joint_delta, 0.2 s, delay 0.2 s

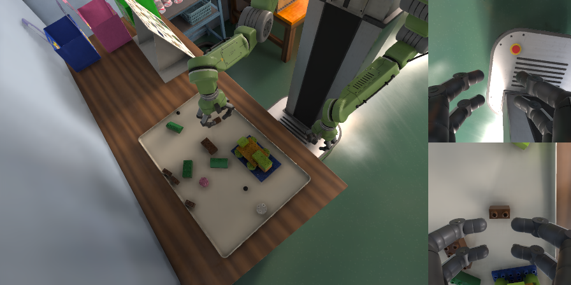R joints -18 -20 63 67 124 143 -28, 445 -79 813, 0 0 -100, -99 17 0, 26, tips 19 -21 130, 18 21 130, -18 21 130, -18 -22 130. L joints -7 -45 1 106 160 73 -98, 125 192 559, 0 0 -100, 11 -99 0, 40, tips 18 28 146, 18 -28 146, -18 -28 146, -18 28 146. Torso joints 664. Base. Camera 640 332 1516, -15 -43 -89, -77 62 -17

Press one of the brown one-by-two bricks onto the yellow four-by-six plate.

R495514446502553428563499t500500500i500500500m500500499r500500500 L500500500500500500500501t500500500i500499500m500499500r500501500 B500500500
